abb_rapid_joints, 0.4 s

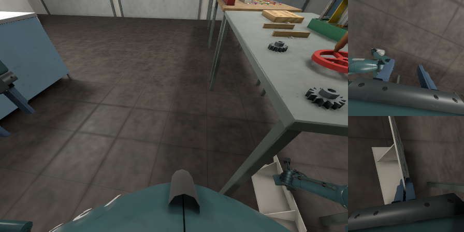R joints 35 51 -93 51 23 -33 61, 394 -578 238, 29 -50 -82, -10 -86 49, 3. L joints 88 88 -58 124 107 -115 -49, 299 381 763, 0 1 -100, 100 2 0, 60. Torso joints 60. Base. Head 3 46. Camera 110 4 989, 70 4 -72, 5 -100 0
T_ROB_R: MoveAbsJ [34.9,50.6,-92.8,50.9,22.9,-32.8,61.1], vmax, fine, tool0;
T_ROB_R: g_MoveTo 2.7;
T_ROB_L: MoveAbsJ [87.6,87.9,-58.4,124.1,106.9,-114.6,-49.1], vmax, fine, tool0;
T_ROB_L: g_MoveTo 60.3;
Set_torso [59.7];
Set_base [0.0,0.0,0.0];
Set_head [3.0,45.7];

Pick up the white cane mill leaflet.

T_ROB_R: MoveAbsJ [37.7,54.5,-95.2,57.4,24.8,-35.0,60.7], vmax, fine, tool0;
T_ROB_R: g_MoveTo 3.4;
T_ROB_L: MoveAbsJ [87.7,87.9,-58.3,124.0,107.0,-114.7,-49.1], vmax, fine, tool0;
